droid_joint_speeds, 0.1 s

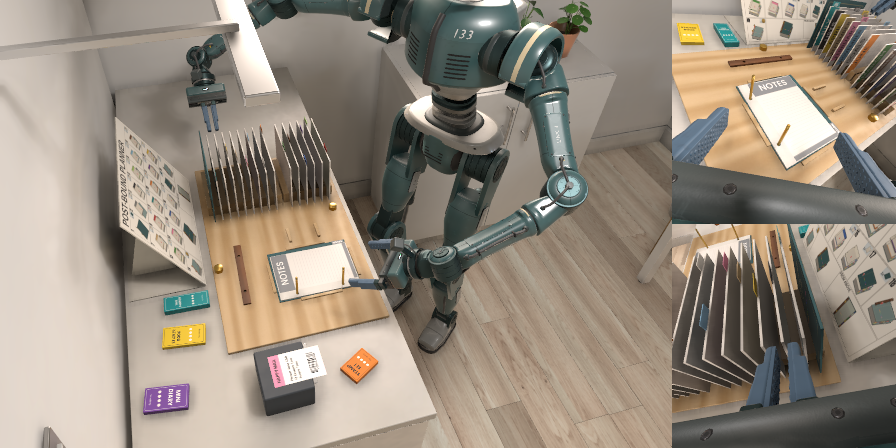R joints 61 74 -92 53 -19 67 -109, 461 -508 164, 42 67 -62, 85 -53 0, 10. L joints 51 45 -72 72 136 -45 97, 548 146 149, 24 -85 -46, -95 -30 7, 110. Torso joints 491. Base. Camera 1266 677 1199, -53 -46 -72, -67 74 2

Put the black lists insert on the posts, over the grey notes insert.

[-0.03, -0.03, 0.00, 0.07, 0.01, -0.10, 0.01, 0.91, 0.00, 0.00, 0.00, 0.00, 0.00, 0.00, 0.00, 0.00, 0.000, 0.000, 0.000, 0.00]
